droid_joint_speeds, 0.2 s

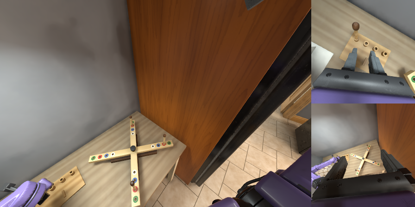R joints -20 123 -84 81 75 130 -22, 343 -275 1607, 67 42 -61, 43 -89 -15, 94. L joints 114 95 38 129 9 86 75, 409 449 932, 36 42 -83, 76 -65 0, 34. Torso joints 838. Base. Camera 131 -26 1565, 74 -24 -63, -31 -95 0

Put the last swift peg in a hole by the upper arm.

[0.00, 0.00, 0.00, 0.00, 0.00, 0.00, 0.00, 0.00, -0.04, -0.18, -0.11, -0.34, 0.14, -0.09, 0.46, 0.63, 0.000, 0.000, 0.000, 0.00]
